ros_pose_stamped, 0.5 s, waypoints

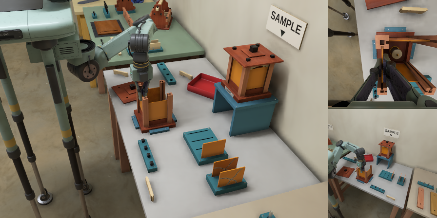R 445 -220 142, 0 0 -100, 100 0 0, 2. Base. Camera 204 -1265 859, 25 77 -59, 95 -30 2
pose: {position: {x: 0.4451, y: -0.2200, z: 0.1419}, orientation: {x: 0.706, y: 0.708, z: 0.000, w: 0.003}}
gripper: {position: 0.0018}
base: {forward: 0.0000, left: 0.0000, turn_left: 0.000}

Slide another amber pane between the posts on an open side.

pose: {position: {x: 0.4450, y: -0.2200, z: 0.1294}, orientation: {x: 0.706, y: 0.708, z: 0.000, w: 0.004}}
gripper: {position: 0.0117}
base: {forward: 0.0000, left: 0.0001, turn_left: 0.000}
